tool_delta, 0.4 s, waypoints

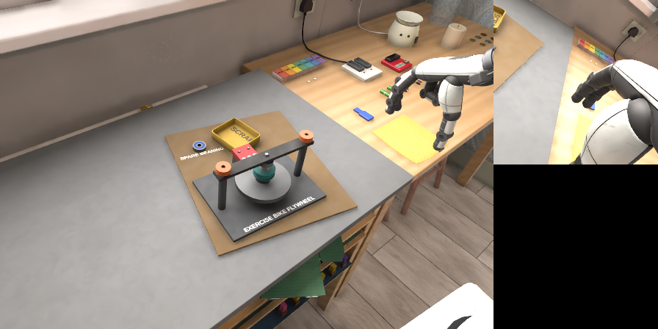R 413 491 653, -1 100 0, -44 0 90, 119, tips 22 -4 177, 34 133 178, 8 138 178, -14 57 94, -30 55 85. Base. Camera 641, 5 70 71, 100 -7 0

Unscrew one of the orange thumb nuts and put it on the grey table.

R549514478500500527464t500520500i500481500m500480500r500500500l500500500 B500500500
